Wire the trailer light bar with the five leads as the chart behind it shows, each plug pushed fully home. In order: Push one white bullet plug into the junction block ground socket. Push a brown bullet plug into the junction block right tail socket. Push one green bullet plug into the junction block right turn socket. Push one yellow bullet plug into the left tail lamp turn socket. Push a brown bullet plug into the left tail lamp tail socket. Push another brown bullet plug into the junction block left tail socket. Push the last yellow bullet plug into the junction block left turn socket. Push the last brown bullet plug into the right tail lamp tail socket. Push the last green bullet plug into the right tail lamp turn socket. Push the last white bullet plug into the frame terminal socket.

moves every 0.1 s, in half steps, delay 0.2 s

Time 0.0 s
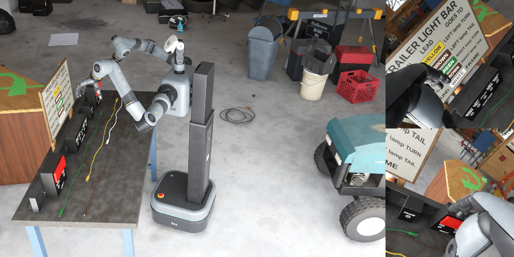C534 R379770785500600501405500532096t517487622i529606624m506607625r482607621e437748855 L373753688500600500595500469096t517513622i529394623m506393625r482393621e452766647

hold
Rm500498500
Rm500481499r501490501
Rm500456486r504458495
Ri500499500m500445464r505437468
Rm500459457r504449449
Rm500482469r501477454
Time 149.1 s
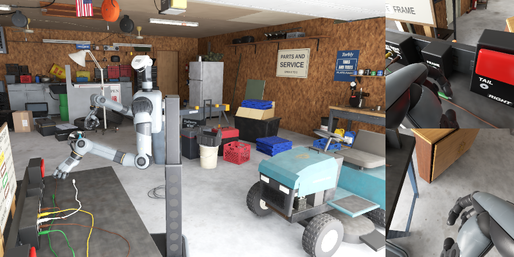C514 R314619730543589483410542492011t517527607i526565609m506544575r487540567e387601787 L313657597459587528534486593011t517473607i526434609m506457575r487460566e430635604

L455516594499530499500e454500509
L456518592499530499500
L454522589499530499500
L448530581500530497500e442492498
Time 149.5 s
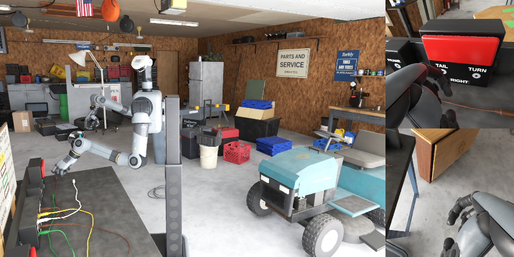C514 R314619730543589483410542492011t517527607i526565609m506544575r487540567e387601787 L303661618467588534554487583011t517473607i526434609m506457575r487460566e421635605

L447542552500524497500e444488488
L449550521499518499500e451488493
L454550503500512500500e460490498
L462544496501508501500
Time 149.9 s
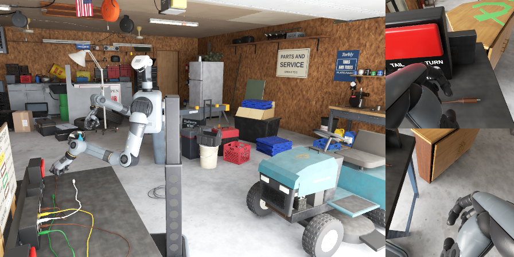C514 R314619730543589483410542492011t517527607i526565609m506544575r487540567e387601787 L292669633477589539569487571011t517473607i526434609m506457575r487460566e409634606

L480526496
L495508497
L500500497500500500500
L501498499
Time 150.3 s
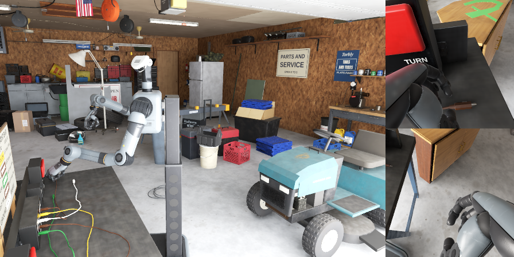C514 R314619730543589483410542492011t517527607i526565609m506544575r487540567e387601787 L286677633479589540573487567011t517473607i526434609m506457575r487460566e402632606

hold
L499500501
L494506508
L491512514
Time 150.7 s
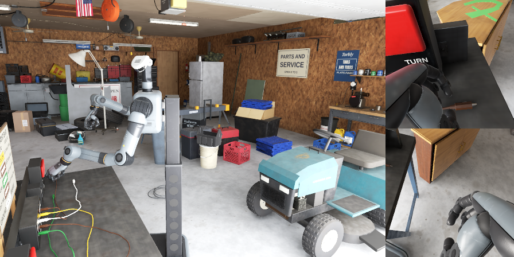C514 R314619730543589483410542492011t517527607i526565609m506544575r487540567e387601787 L286677632479589540573487567011t517473607i526434609m506457575r487460566e402632606

L492516512e490496504
L494518508500498500500e490496495
L497516503e493498495
L500512500
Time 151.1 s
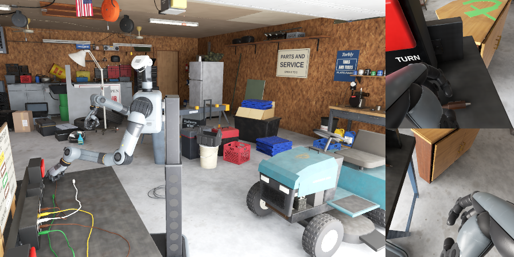C514 R314619730543589483410542492011t517527607i526565609m506544575r487540567e387601787 L284679635479589540573487567011t517473607i526434609m506457575r487460566e400631607

L501508499
hold
hold
Lt500497500i500503500
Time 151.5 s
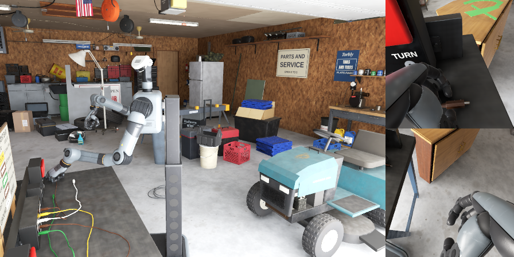C514 R315619730543589483410542492011t517527607i526565609m506544575r487540567e387601787 L284681635478589540573487568011t517473607i526435609m506457575r487460566e399631606

Lt500495500i499505500
hold
Li499504500
Li499504500
Lt500499500i500504500
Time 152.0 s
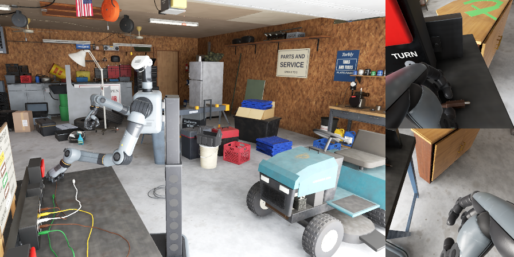C514 R314619730543589483410542492011t517527607i526565609m506544575r487540567e387601787 L284681635478589540572487568005t517469607i525439608m506457575r487460566e399631606

Lt500498500i500504500
Lt500500499i500501500
Lt501495498i500504498m500500498r500500498
Lt501491497i499508496m500500497r500500497
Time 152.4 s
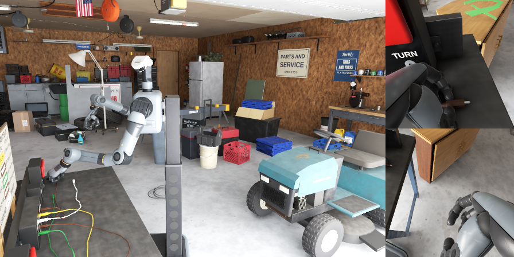C514 R315619730543589483410542492011t517527607i526565609m506544575r487540567e387601787 L284681635479589540572487568002t517468607i525443609m506457575r487460566e399631606

Lt501490496i499509495m500500497
Lm500500497r500500497
Lm500500497r500500497
Lm500500497
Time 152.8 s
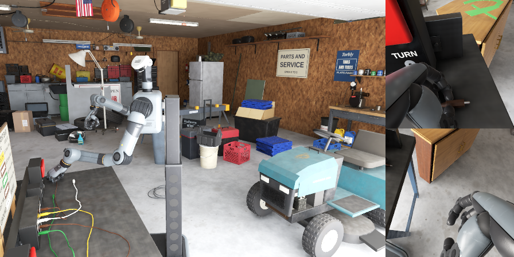C514 R315619730543589483410542492011t517527607i526565609m506544575r487540567e387601787 L284681635479589540572487568000t517467607i525444608m506456572r487460564e399631606

Lm500500497r500500497
L501500499
L501490499i499509496m500500497r500499497
L504474499501496501500t502492497i500507496m500500497
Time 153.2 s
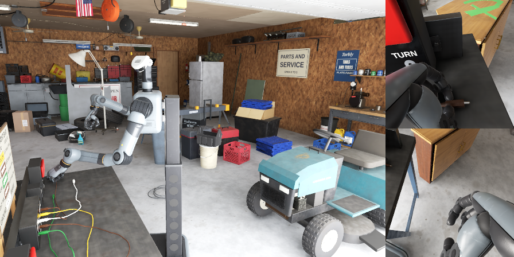C514 R315619730543589483410542492011t517527607i526565609m506544575r487540567e387601787 L284681635479589540572487568000t517466607i525444608m506456568r487459561e399631606

L513454497504488502500t502495498i500505498m500500497r500499498
L524440494504478502500t502496499m500499498r500499498
L532434491506470500500t502495498r500499499e522504491
L535436488507466502500t502494498e519502488
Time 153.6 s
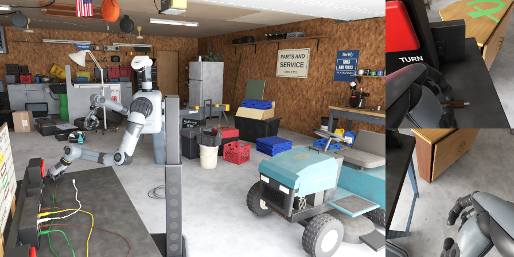C514 R314619730543589483410542492011t517527607i526565609m506544575r487540567e386601787 L285676635477588541570486571000t516466607i525444608m506456565r487458558e401632606

L536450487507464502500t502493497i500507497e522506504
L533464486507462502500t502492497i500508496e518506502
L531474486507462502500t502491496e513502497
L531478486507464502500t502489496i499509495e515504505
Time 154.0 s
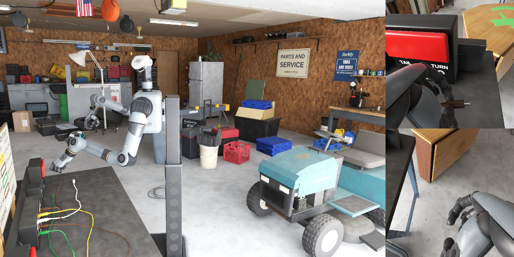C514 R314619730543589483410542492011t517527607i526565609m506544575r487540567e387601787 L292663632465586538551483585000t517467607i525444609m506455564r486458557e406633606

L532480485508464501500e515506508
L531482483508464501500e509502498
L527484482507464502500i499510494e506502500
L525488480507464502500e503500500
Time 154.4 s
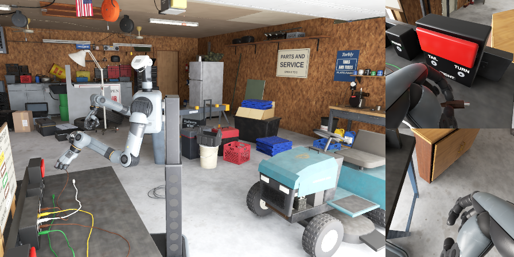C514 R314619730543589483410542492011t517527607i526565609m506544575r487540567e387601787 L299657629454583532526478594000t516466608i525445609m506455564r486458557e409634607

L521494479507464502500e500498494
L517498474507464502500t503491496i500508495e500500503
L514504471507464502500t503492497i500508496e503504516
L510508469508464500500t502495498i499505498e503504521
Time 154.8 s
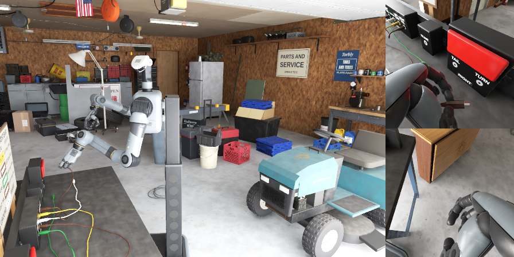C514 R314618730543589483410542492011t517527607i526565609m506544575r487540567e387601787 L304654624445580522500473596000t516466608i525444609m506455564r486458557e410634606

L506512465507464502500e499502520
L504518462507464502500e498502518
L501520459508464503500i500505497e495502518
L500522460508464503500e491500516
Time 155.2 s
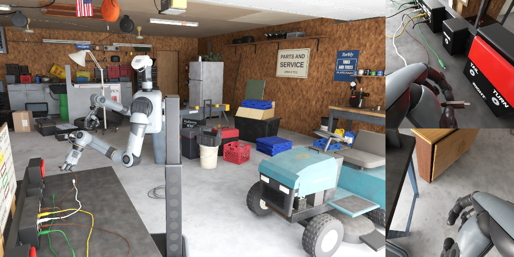C514 R314619730543589483410542492011t517527607i526565609m506544575r487540567e387601787 L306656617439578511475467591000t516466608i525444609m506455564r486458557e411635610

L498524459507464502500
L494526460507464502500
L482536465507468502500
L472544471506476500500
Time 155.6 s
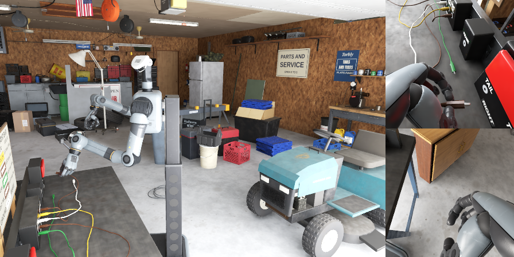C514 R314619730543589483410542492011t517527607i526565609m506544575r487540567e387601787 L306661608436577499452461578000t516466608i525444609m506455564r486458557e409635613

L467546478504480502500t502494497i499506496
L470540484503484503500t502493497i499507496
L482522492t502492496i499508495
L496506496500498500500t502491496i499509495
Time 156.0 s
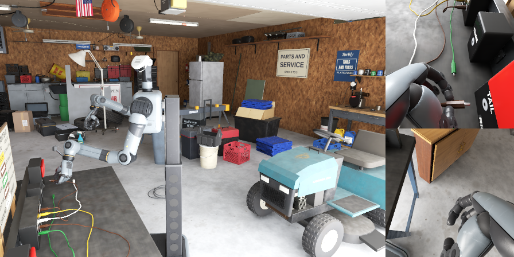C514 R314619730543589483410542492011t517527607i526565609m506544575r487540567e387601787 L301670601436576489438457565000t516466608i525444609m506455564r486458557e402633616

Li499508496
Lt502495498i500505498
hold
L497500500
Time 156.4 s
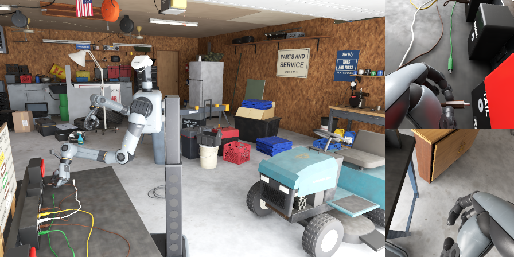C514 R314619730543589483410542492011t517527607i526565609m506544575r487540567e387601787 L298673599436576487435456563000t516466608i525445609m506455564r486458557e400633617

L490500498
L483498493
L483498493
L486498494
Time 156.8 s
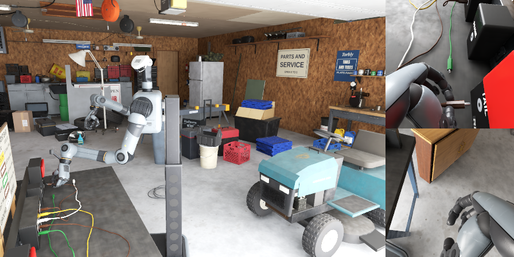C514 R314619730543589483410542492011t517527607i526565609m506544575r487540567e387601787 L298673599436576487436456563000t516467608i525444609m506455564r486458557e399632617

L490500495501500499500
L493498495503500495500
L495492497506502486500
L495486497511504477500t502494498i500506497e464482492
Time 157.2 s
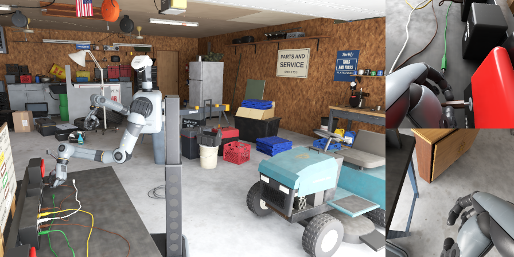C514 R314619730543589483410542492011t517527607i526565609m506544575r487540567e387601787 L294673598436576487435457563000t516466608i525444609m506455564r486458557e396631616

L493484495514506471500t502493497i499507496
L492486494514504471500t502492497
L493492495510502481500t503491496i499509495
Lt504491496i499510494
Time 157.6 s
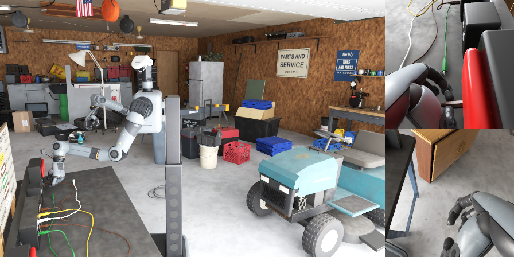C514 R315618730543589483410542492011t517527607i526565609m506544575r487540567e387601787 L294671597449586495431462561000t515466608i525444609m506455564r486458557e389628615

L495500497501500499500t504490495
hold
hold
hold
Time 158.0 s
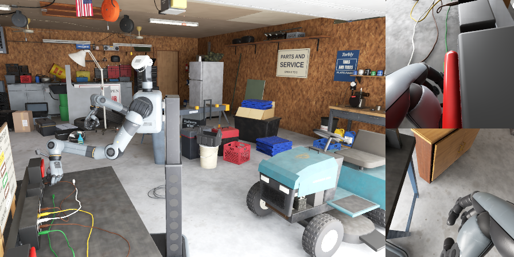C514 R315619730543589483410542492011t517527607i526565609m506544575r487540567e387601787 L294670597456590499428466560000t515465607i525444609m506455564r486458557e385625615

L493500498t506485493i499515490
Lt506481489i498519486
L493498498t507480489
L492498499i499520486
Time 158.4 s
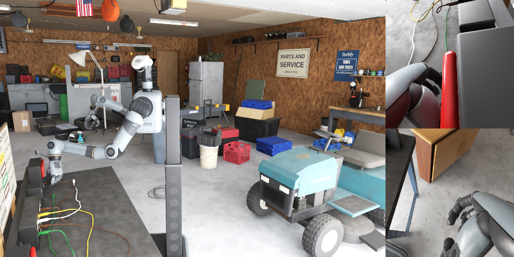C514 R315619730543589483410542492011t517527607i526565609m506544575r487540567e387601787 L294670597456590499428466560000t515465607i525444609m506455564r486458557e385625615

L489498499
L486496499
L482496497
L480496496
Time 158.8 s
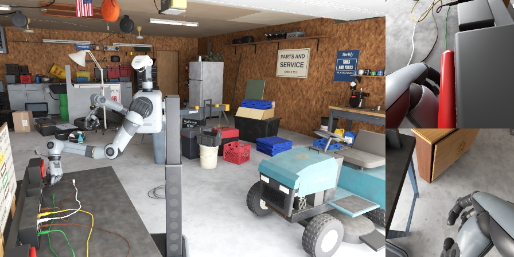C514 R315618730543589483410542492011t517527607i526565609m506544575r487540567e387601787 L294670597457590499428466560000t515464607i525444610m506455564r486458557e384625615

L479496495
L476496494
L478494496t507481489
L482492497
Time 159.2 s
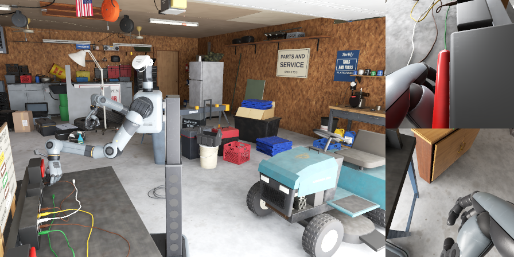C514 R315618730542589483409542492011t517527607i526565609m506544575r487540567e387601787 L293670597457590499427466560000t514463607i525444610m506455564r486458557e383624615

L480498496
L479504497
L480502499
L483498499
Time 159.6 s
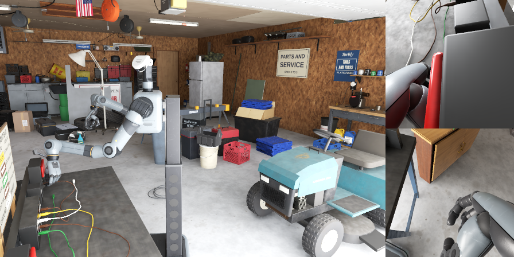C514 R315618730542589483409542492011t517527607i526565609m506544575r487540567e387601787 L292670596457590499427466559000t512462607i525443610m506455564r486458557e382623615

hold
hold
L483498499
hold
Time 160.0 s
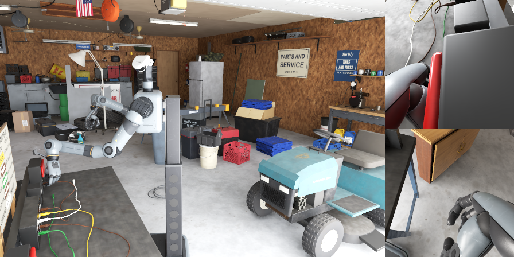C514 R315618730542589483409542492011t517527607i526565609m506544575r487540567e387601787 L292670596457590499427466559000t512462606i525444610m506455564r486458557e382623615

hold
L489498499
L493498501t506487493i499516489
L498498504t502495498i499506497
L503498503t500501500i500499500
Lt500501500i500499500
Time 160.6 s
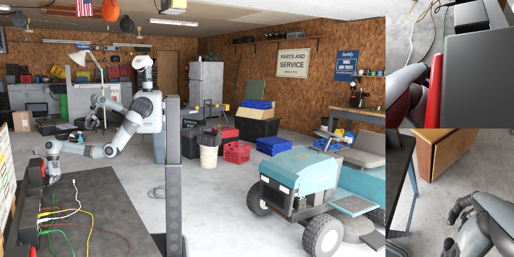C514 R315618730543589483409542492011t517527607i526565609m506544575r487540567e387601787 L292670596456590499427466560000t512462607i525444610m506455564r486458557e382624615

L500500500t500502500i500499500
L500500500500502500500t500502500i500498500
L503496500t501506500i501494499m500500502r500501502
L510482499498506504500t503507500i501493498m500501506r500501505
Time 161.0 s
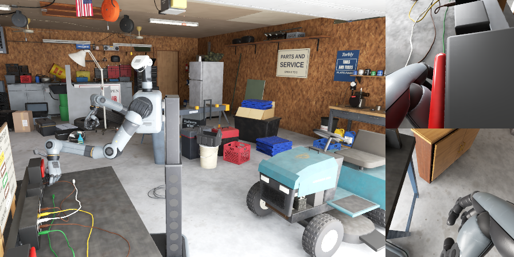C514 R314619730543589483410542492011t517527607i526565609m506544575r487540567e387601787 L292669597456590499428465560000t512464607i525441611m506455564r486458557e383624615

L515468502497512505500t503502501i500499499m500500506r500501505
L521464505497516508500t503504501i500497500m500500506r500501506
L524462508497520511500i500499500m500500505r500501505
L526460511496528514500t502503500m500500504r500501504e552524480
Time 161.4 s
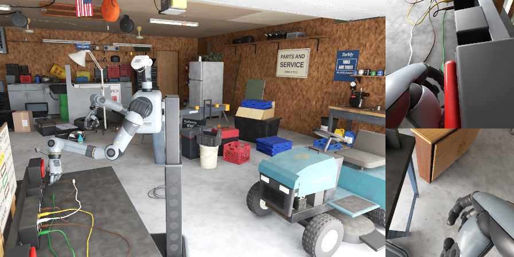C514 R314619730543589483410542492011t517527607i526565609m506544575r487540567e387601787 L294666597454589501432464564008t515470607i526436609m506456569r487459561e387626615

L528460510495532515500t501503500i500498500m500500503e557522474
L528466504492534512500t501508501i501493500e556516464
L529476496492534509500t500511501i501488500e555510454
L529488488493536507500t500515507i501484507e555506454
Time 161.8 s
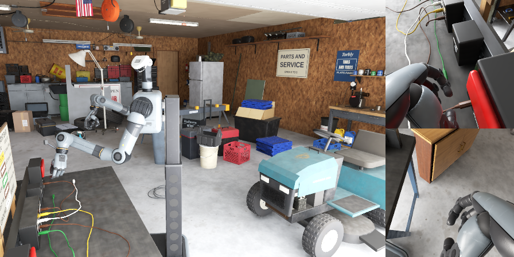C514 R314619730543589483410542492011t517527607i526565609m506544575r487540567e387601787 L299657599446584508450461577011t517473608i526434609m506456574r487460566e398631611

L528496483493536504500t500516512i501483515e555504457
L528500480491536502500t500517513i501487513
L527500479490536504500
L527500476490536504500i500496502
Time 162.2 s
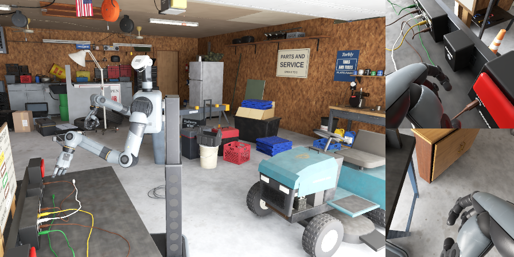C514 R314619730543589483410542492011t517527607i526565609m506544575r487540567e387601787 L306653597445582517474464590037t517489615i527416618m506456575r487460566e410633601

L527500476490536501500t500502501
L527502476490534501500
L524504476490534504500e552480454
L523506474490536504500
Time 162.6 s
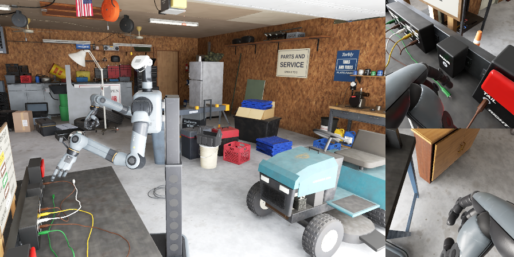C514 R314619730543589483410542492011t517527607i526565609m506544575r487540567e387601787 L312653593450583525501471596053t517500623i528407625m506456575r487460566e422632592

L523504474491536502500
L521506473491536502500
L522508470491536502500
L520508471490536504500
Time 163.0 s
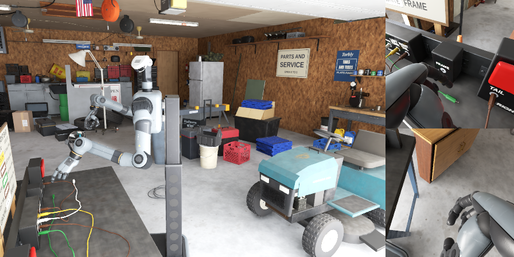C514 R314619730543589483410542492011t517527607i526565609m506544575r487540567e387601787 L317655588456584532527479594053t517501623i528407625m506456575r487460566e433627583

L519510470489534502500
L519512470490534501500e531456459
L513516472491534502500e525456459
L496534480493530504500
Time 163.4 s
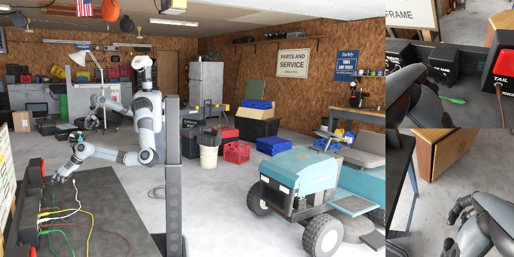C514 R314619730543589483410542492011t517527607i526565609m506544575r487540567e387601787 L322657582465587535552487584053t517501623i528407625m506456575r487460566e442620575

L480552486494524502500
L469556495496518501500
L469550501497512500500
L482530500
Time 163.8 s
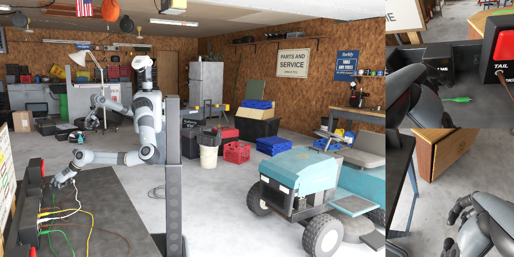C514 R315618729543589483410542492011t517527607i526565609m506544575r487540567e387601787 L322664577472588538570492571053t517501623i528407625m506456575r487460566e443614569

L496510501
hold
hold
hold
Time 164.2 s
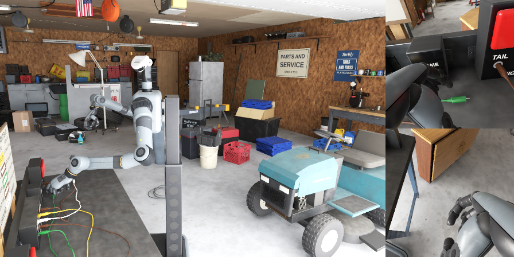C514 R314619730543589483410542492011t517527607i526565609m506544575r487540567e387601787 L317671577474589538574493567053t517501623i528407625m506456575r487460566e438615569

L500504500499500501500
L503506500
L506508500
L505506503500498500500
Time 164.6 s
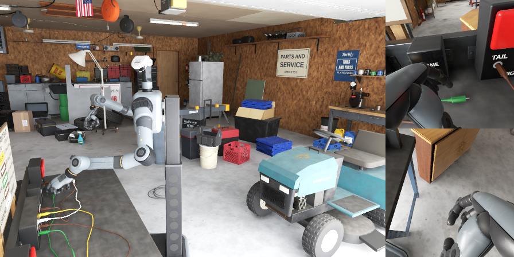C514 R314619730543589483410542492011t517527607i526565609m506544575r487540567e387601787 L318671577474589538574493567053t517501623i528407625m506456575r487460566e438616570

L505508503
L504508502
L503510500
L501510501
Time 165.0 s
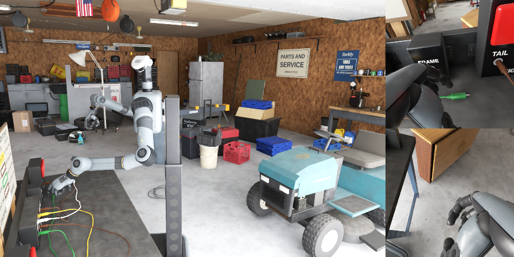C514 R315619730543589483410542492011t517527607i526565609m506544575r487540567e387601787 L319673578473589537573494568053t517501623i528407625m506456575r487460566e439617571

L500512500
L500512500
L500510500
L500510500
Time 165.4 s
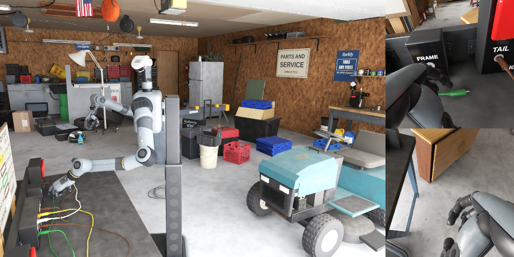C514 R314619730543589483410542492011t517527607i526565609m506544575r487540567e387601787 L319675578473589537573494568053t517501623i528407625m506456575r487460566e439617572

L500510500
L500512500
L500500500
hold
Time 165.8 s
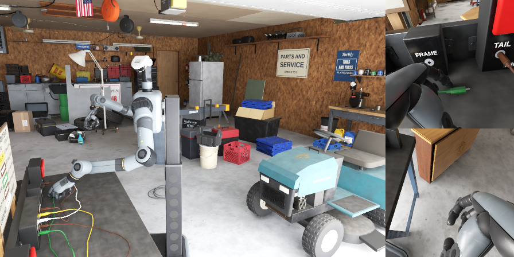C514 R314619730543589483410542492011t517527607i526565609m506544575r487540567e387601787 L319678578473589537573494568053t517501623i528407625m506456575r487460566e439618572

hold
hold
hold
hold
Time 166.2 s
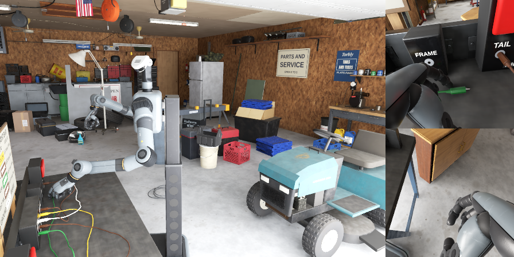C514 R314619730543589483410542492011t517527607i526565609m506544575r487540567e387601787 L319678578473589537573494568053t517501623i528407625m506456575r487460566e439618573

L508498503
L517496507
L523496511
L527498516
